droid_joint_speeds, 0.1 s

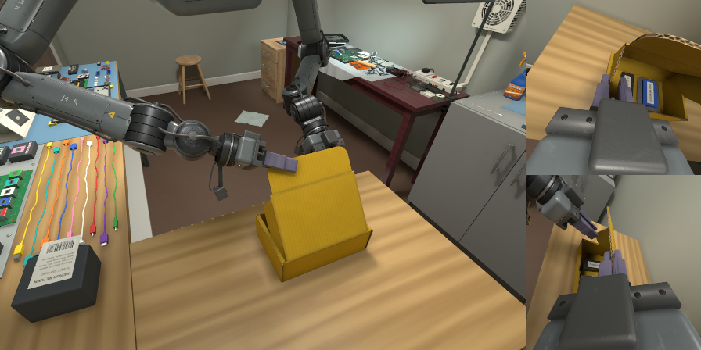R joints 30 50 -65 107 -11 2 1, 476 -47 1073, 43 83 -34, 74 -11 66, 6. L joints 0 24 -50 104 35 -35 23, 491 102 983, 86 -11 -50, -9 -99 8, 18. Torso joints 614. Base. Camera 847 -343 1437, -66 40 -64, 53 85 0

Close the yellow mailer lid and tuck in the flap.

[-0.22, 0.00, -0.07, 0.03, 0.51, 0.01, -0.75, 0.96, -0.01, 0.69, 0.28, 0.27, -1.16, 0.19, 0.74, 0.81, 0.000, 0.000, 0.000, 0.00]
